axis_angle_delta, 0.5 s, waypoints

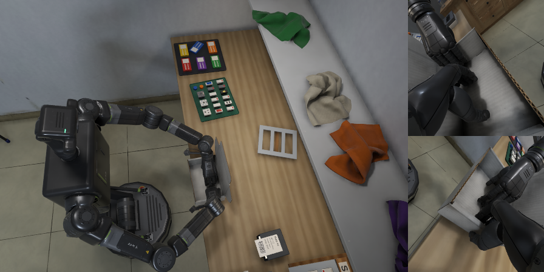R 516 -125 830, 16 -12 -98, 1 99 -12, 13, tips 16 36 122, 20 64 125, 4 64 124, -13 63 121, -27 64 109. L 507 11 817, 0 -1 -100, -4 100 -1, 72, tips 17 -2 124, 21 -90 126, 4 -90 125, -13 -91 122, -27 -93 108. Base. Camera 363 -472 2234, 11 46 -88, 98 -17 3

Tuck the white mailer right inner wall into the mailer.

right position: 0.1 0.1 0.2; rotation: 0.68 -0.38 -0.63 0.1; gripper: 0.0; thumb: 0.2 2.5 -1.0; index: -0.1 -1.7 -0.6; middle: 0.0 -0.9 -0.2; ring: 0.0 -0.3 -0.1; little: 0.0 -0.3 0.0
left position: -0.2 0.3 -1.1; rotation: -0.97 0.25 0.01 0.6; gripper: 7.1; thumb: -0.1 -0.1 0.0; index: 0.0 0.0 0.0; middle: 0.0 0.0 0.0; ring: 0.0 0.1 0.0; little: 0.0 0.0 0.0
